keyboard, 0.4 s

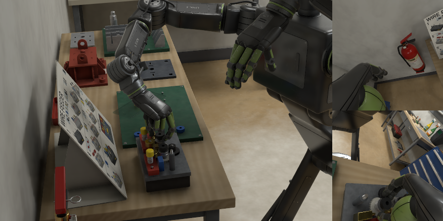R -53 798 1344, -2 100 -2, 91 1 -41, 32, tips 15 23 125, 24 70 126, 6 70 125, -10 42 61, -22 40 54. L 168 488 1067, 0 100 0, 85 0 53, 96, tips 15 12 123, 21 -106 124, 4 -106 125, -13 -107 122, -28 -104 102. Base. Camera 1766, -2 47 88, 100 4 0

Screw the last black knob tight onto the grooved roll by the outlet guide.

R> r1 s2 q49 j1 x2 ring 0 0 3 little -1 0 2 L> d1 s1
